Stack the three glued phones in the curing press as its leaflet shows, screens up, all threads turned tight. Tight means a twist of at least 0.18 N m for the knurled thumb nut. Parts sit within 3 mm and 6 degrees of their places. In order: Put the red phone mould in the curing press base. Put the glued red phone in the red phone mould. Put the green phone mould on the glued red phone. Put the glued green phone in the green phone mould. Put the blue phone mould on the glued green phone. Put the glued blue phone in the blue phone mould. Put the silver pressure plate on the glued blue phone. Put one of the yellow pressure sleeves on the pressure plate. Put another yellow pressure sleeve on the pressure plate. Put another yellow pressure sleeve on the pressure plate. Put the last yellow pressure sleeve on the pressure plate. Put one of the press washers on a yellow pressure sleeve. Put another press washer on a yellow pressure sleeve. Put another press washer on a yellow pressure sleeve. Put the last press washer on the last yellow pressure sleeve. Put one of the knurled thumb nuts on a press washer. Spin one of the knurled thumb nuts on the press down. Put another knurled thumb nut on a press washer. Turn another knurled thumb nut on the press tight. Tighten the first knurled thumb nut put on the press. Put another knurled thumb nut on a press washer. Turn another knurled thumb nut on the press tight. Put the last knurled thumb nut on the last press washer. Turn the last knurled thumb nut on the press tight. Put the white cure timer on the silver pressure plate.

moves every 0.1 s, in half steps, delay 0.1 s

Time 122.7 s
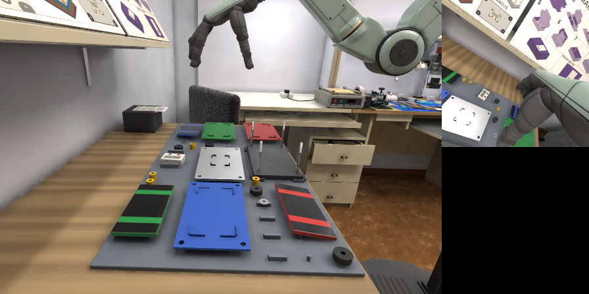C521 R502509417500600500401500515115t519487648i527625649m505626650r484626645e603501411

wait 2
Ri501500500m501500500r500488501
Ri502500500m502500500r500451492
Ri503500500m502500500r502431465
Rm502500500r503443438
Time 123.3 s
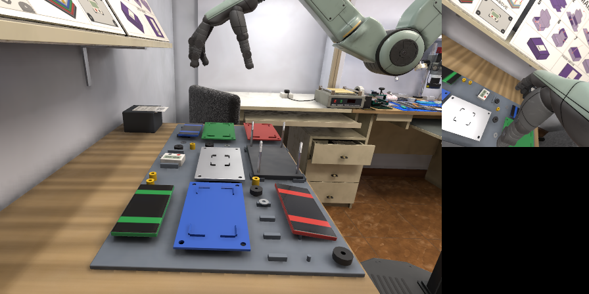C521 R502509417500600500401500515115t519487648i528625649m506626650r484605646e603501411

Rr504475446
Rr501495472
Rr500500492
hold
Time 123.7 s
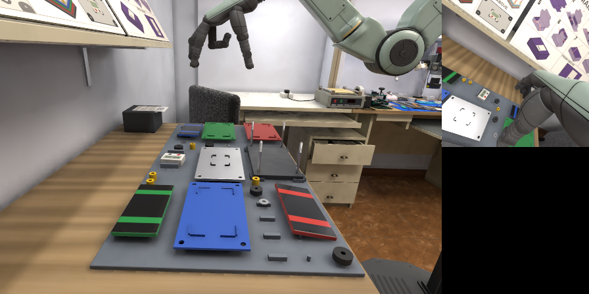C521 R502509417500600500401500515115t519487647i530625649m508626650r487549582e603501411

R504504507
R515512516500498500500
R526526530
R534538543500496500500i500499500
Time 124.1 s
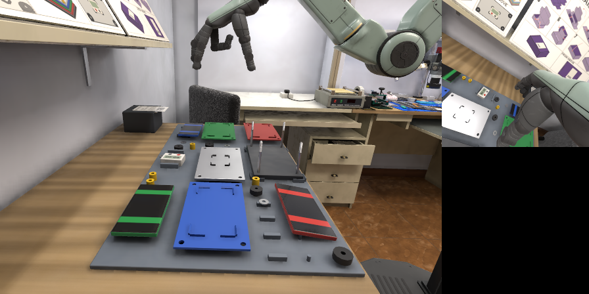C521 R504511419500600500401500514115t519487647i530625649m508626650r487549580e604502412

R543550557500494500500t500501500m500499500
R550558563500494500500
R553562566500494500500
R553564566500494500500m500499500
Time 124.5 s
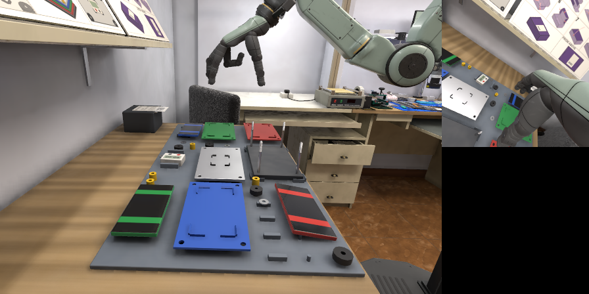C521 R514522432500600500401500510115t520488648i530624649m508625650r487549580e615508416

R553564566500494500500
R552566565500494500500
R552566565500494500500
R550566563501494499500
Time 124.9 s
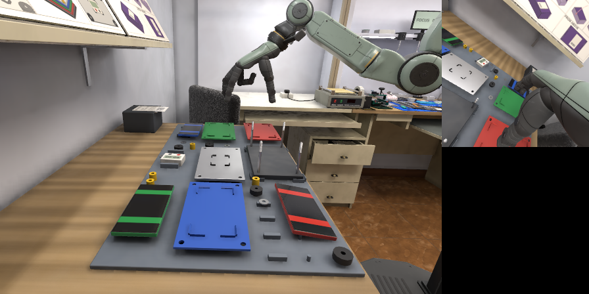C521 R524535445500600500400500506115t519488647i530624649m508624650r487549580e628512419

R547564558501496499500
R544560552500496500500
R534552543
R522542529501498499500
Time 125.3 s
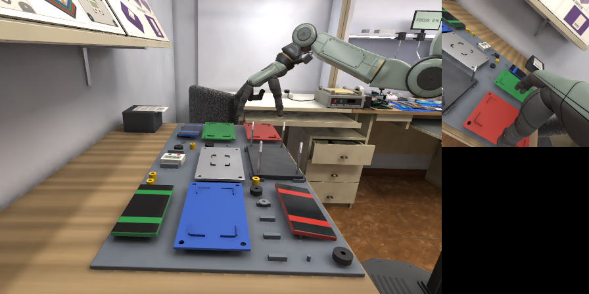C521 R536551460500600500400500502115t519488647i530624649m508624650r487549580e637515421

R512524514
R504508504
hold
hold
hold
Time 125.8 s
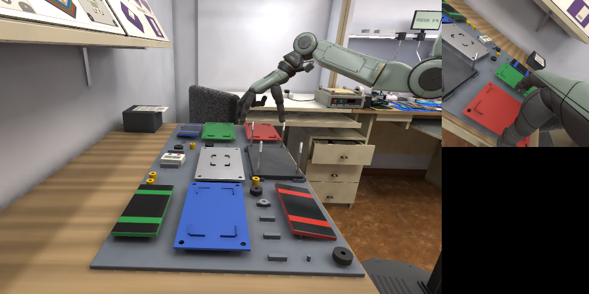C521 R538555462500600500400500501115t519488647i530624649m508624650r487549580e639515421

R504500498 B502500500
R511500497 B505500500
R517500497 B509500500
R520502497 B511500500
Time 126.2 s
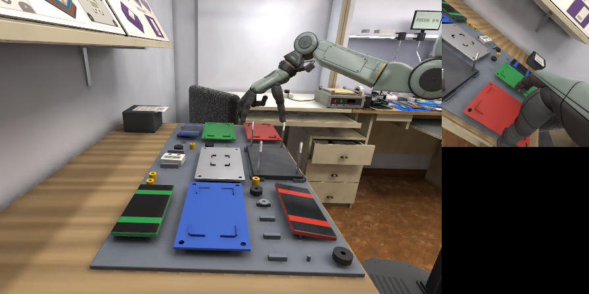C521 R538555462500600500400500501115t519488647i530624649m508624650r487549580e639515421

R523502496 B513500500
R524500498 B513500500
R524500495 B512500500
R520500497 B510500500
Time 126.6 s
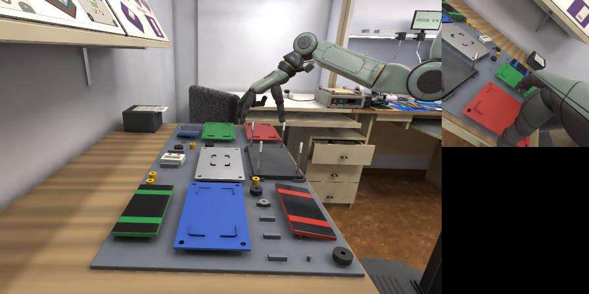C521 R538555462500600500400500501115t519488647i530624649m508624650r487549580e637517419

R516500498 B508500500
R510500498 B505500500
hold
hold
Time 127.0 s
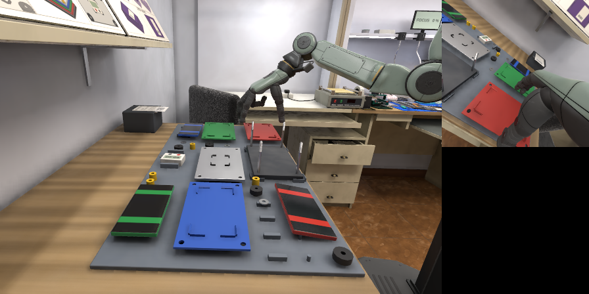C521 R538555462500600500400500501115t519488647i530624649m508624650r487549580e636517418

R503516500
R501534499501500501500
R500538500
R500532500
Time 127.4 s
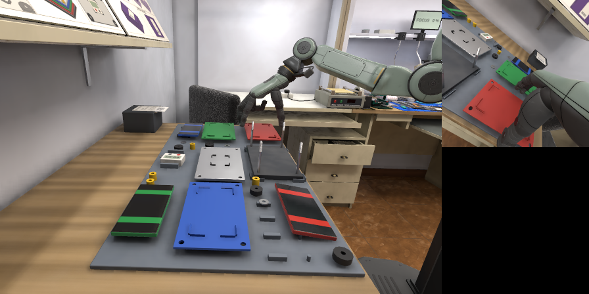C521 R538560462500600501400500501115t519488647i530624649m508624650r487549580e637517418

R501524499
R501518499
R500510500
hold
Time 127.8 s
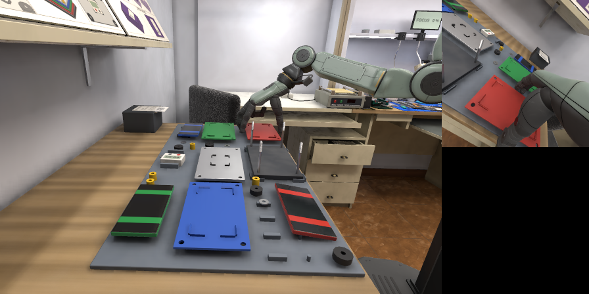C521 R538565462500600501400500501115t519488647i530624649m508624650r487549580e638517417

hold
Rt500506501i500496501m500498500
Rt500509501i500493501m500495500
Rt500508501m500495500
Rt500506500i500498500m500495500
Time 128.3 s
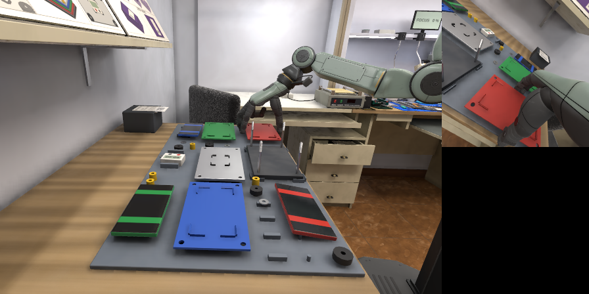C521 R538565462500600501400500501109t520493648i530620650m508622650r487549580e638517417

Rt500500501i500501500m500495500
Rt500506501i500497501m500498500
Rt500516502i500492502m500494501r500500497
Rt500526502i500488502m500490501r500500496
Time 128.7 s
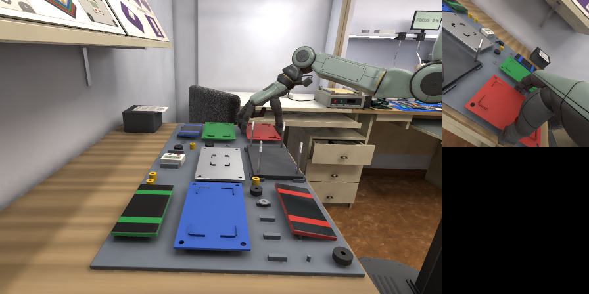C521 R538565462500600501400500501105t520495649i531619650m508619650r487549580e638517417

Rt500526501i499487501m500488500
Rt501525501i499487502r500500497
Rm500488500r500500497
Rr500500497
Rr500500497
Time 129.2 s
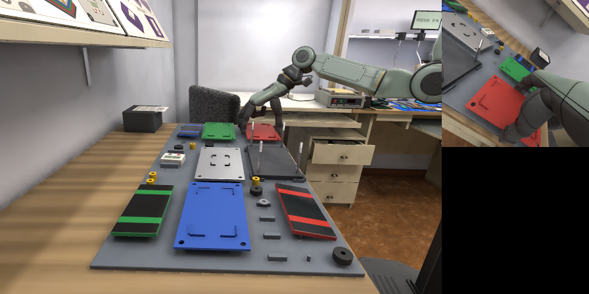C521 R538565462500600501400500501103t519497649i531619650m508619650r487549574e638517417

Rr500501497
hold
R500498500r500501497
R501484499
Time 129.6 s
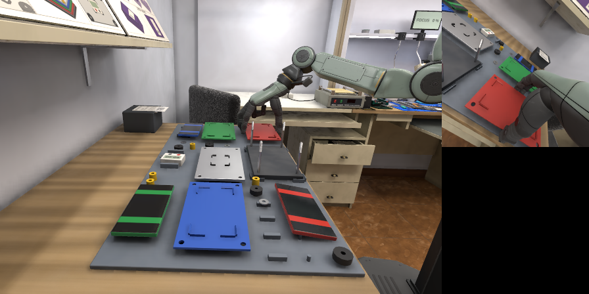C521 R538565462500600501400500501103t520497649i531619650m508619650r487549571e638517417

R501468499
R500452494r499502499
R500438489
R499424475
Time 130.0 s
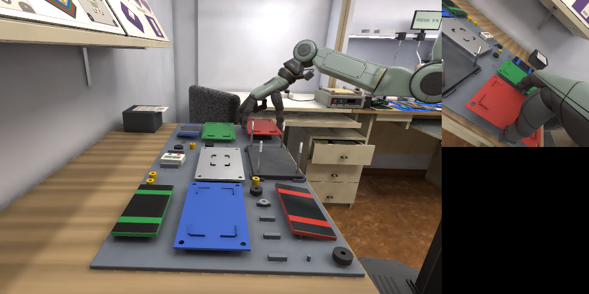C521 R538560462500600501400500501103t520497649i531618650m508619650r487550569e638517417

R497418459
R498424438
R497436418
R498454402
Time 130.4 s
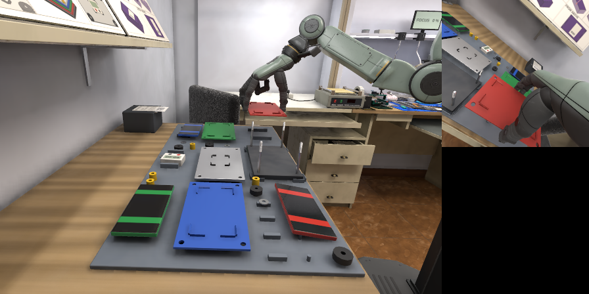C521 R538544455499600501400499501103t520497649i531618650m508619650r486552568e637517416

R498472394497498500500
R496490393
R495502391
R497510395
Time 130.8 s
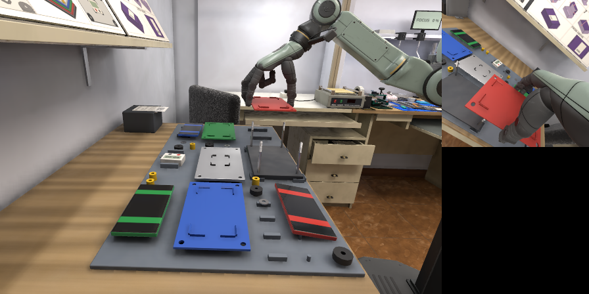C521 R538535430499600501400499501103t520497649i531618650m508619650r486552568e641518411

R498518402
R497522418
R498524435
R499524458
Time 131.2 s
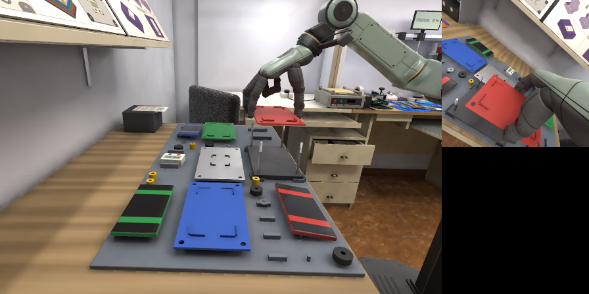C521 R537539409500600501400500501103t520497649i531618650m508619650r486552568e645518408

R499520475
R500510486
R500502497
hold
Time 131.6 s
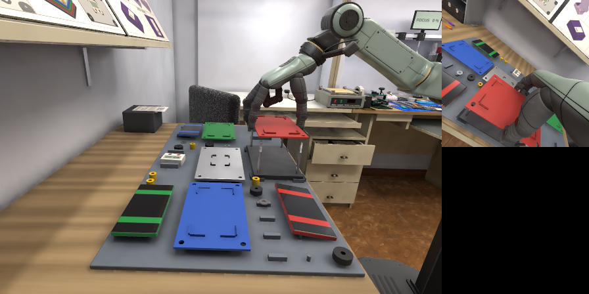C521 R537543402500600500400500500103t520497649i531618650m508619650r486552568e647519408

hold
R499506501500502500500
R499514501
R500516500
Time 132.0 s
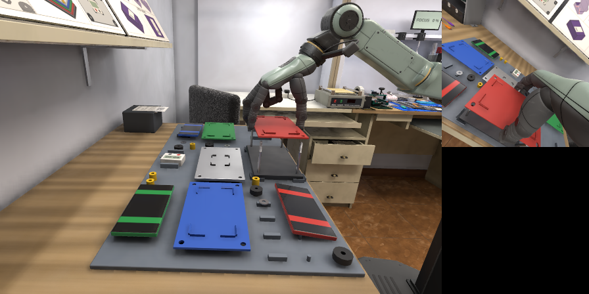C521 R537543402499600500400499501103t520497649i531618650m508619650r486552568e647519408

R500514500
R500508500
hold
R500500500
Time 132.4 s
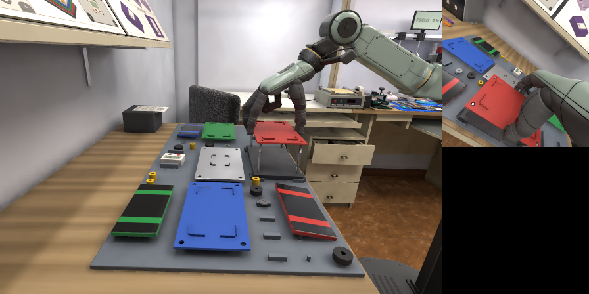C521 R537546402500600500400500501103t520497649i531618650m508619650r486552568e648519408

hold
R500502500
R500512500
R500522500
R500528500
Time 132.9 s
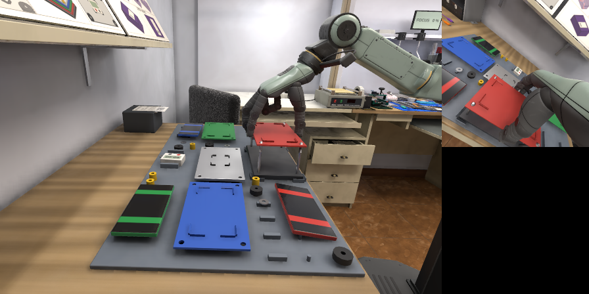C521 R536549402500600500400500501103t520497649i531618650m508619650r486552568e648519408

R500524500
R500514500
R500504500
hold
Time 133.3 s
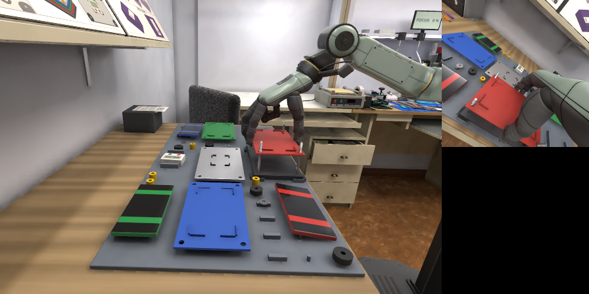C521 R536553402500600500400500501103t520497649i531618650m508619650r486552568e650519408

R500500500501500499500
hold
R500498500
R500500500
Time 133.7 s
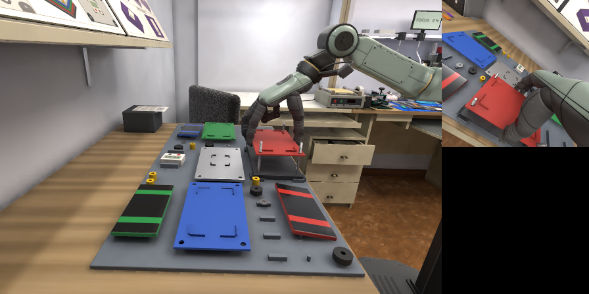C521 R536553402500600501400500501103t520497649i531618650m508619650r486552568e649519408

R500512500
R500526500
R501530499
R501526499
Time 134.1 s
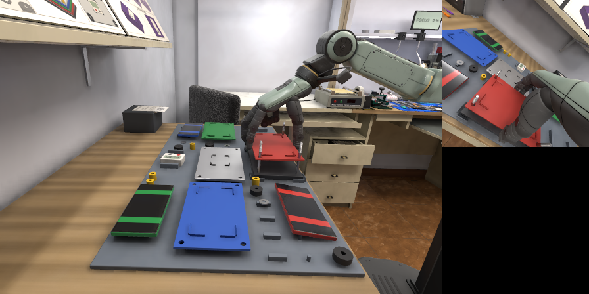C521 R536557402500600501400500501103t520497649i531618650m508619650r486552568e650519408

R500524500
R500522500
R500516500
R500510500
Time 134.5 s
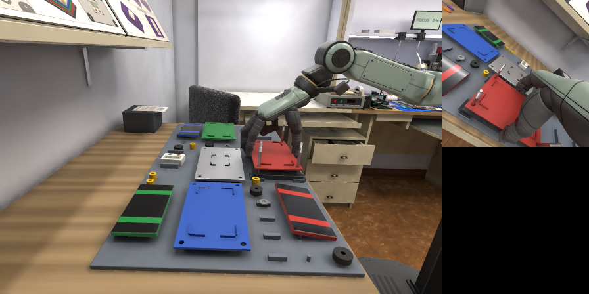C521 R536562402500600501400500501103t520497649i531618650m508619650r486552568e651519408

R500506500
Rt502524502r500500499
hold
hold
Rt500512501i500493501m500494500
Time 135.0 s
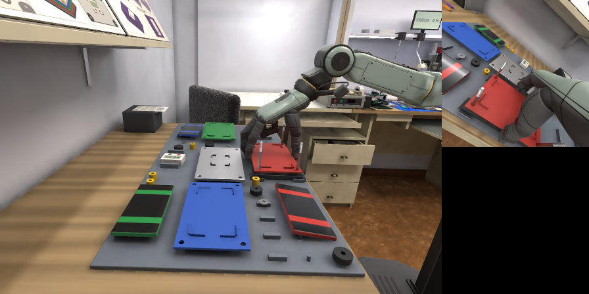C521 R536563402500600501400500501103t520497649i531618650m508619650r486552567e652519408

Rt499500500i500500501m500500501r500500501
Rt499500500i500501500m500501500
Rt499500500
Rt500500501i500501500m500501500
Rt500499500m500501500
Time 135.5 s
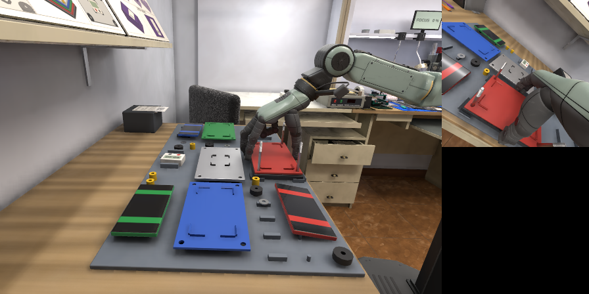C521 R536563402500600501400500501106t520495649i531620650m508620650r486552568e652519408

Rt500496500i500504500m500505500
Rt500494499m500504500r500498505
Rm500502500r501497508
Rr501497508
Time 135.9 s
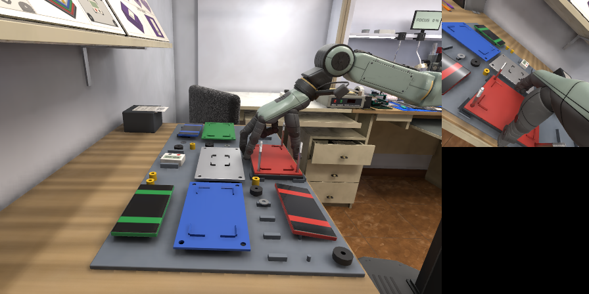C521 R536563402500600501400500501115t519490649i531624650m508624650r486551569e652519408

Rr500499506
Rr500500504
hold
hold
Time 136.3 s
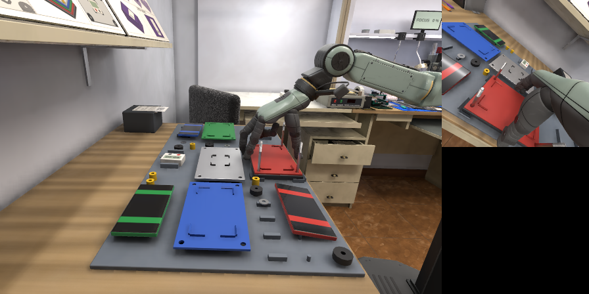C521 R536563402500600501400500501115t519489648i531623650m508624650r486549578e652519408

R500484500
R500464500
R500446497
R501436490500500503500t500504501i500499500m500499500
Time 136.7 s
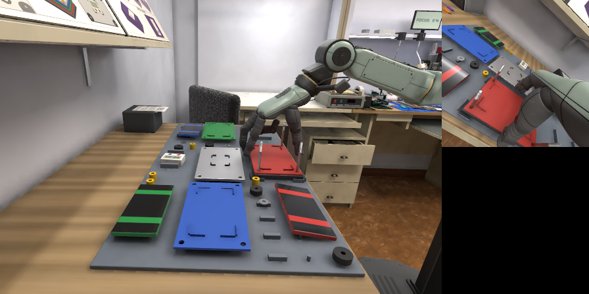C521 R536559402500600501400500501115t519489648i531623650m508624650r487549579e651519408

R502432474t500508501i500495500m500495500
R504434457500500503500t500511501i500493500m500492500
R505446436500500506500t500511500i500494499m500490500
R506464421499500507500t500509500m500490500
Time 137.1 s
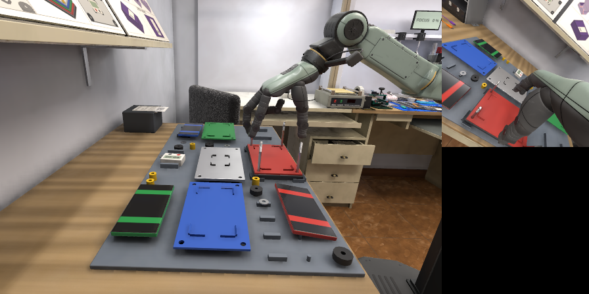C521 R537545397498600501400497501102t520497649i530616652m508619650r487549579e649519408

R507482411499500507500t500509500i500495499m500490500
R507496408500500508500t500510500i500492500m500490500
R507506408499500510500t500510500i500490500m500489500
R507516408497498509500i500490500m500494500
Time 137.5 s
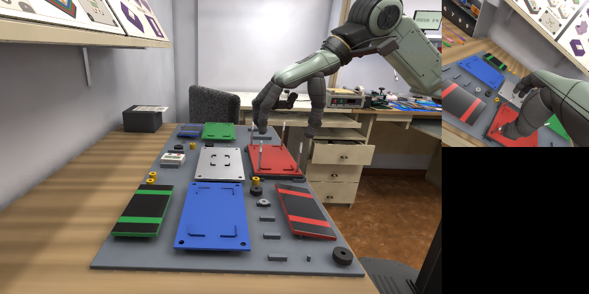C521 R538540380492600501400492502082t520507649i530609650m508608650r487549579e648519407

R507526411497498509500t500501500i500492500m500495500
R507532416499500507500t500501500i500497500m500496500
R506538426499500507500t500499500m500499500
R505540442499498507500t500508499i500497499m500496499r500500498
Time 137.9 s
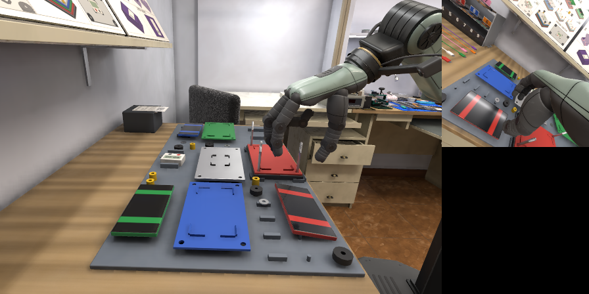C521 R540545358485599501401485502064t520515649i530597650m508598650r487549579e647519406

R503538465t500501500i500499500m500499500r500500501
R501532484t500504500i500497500m500496500r500499500
R500520494t500497500i500501500m500501500r500500501
Rm500501500
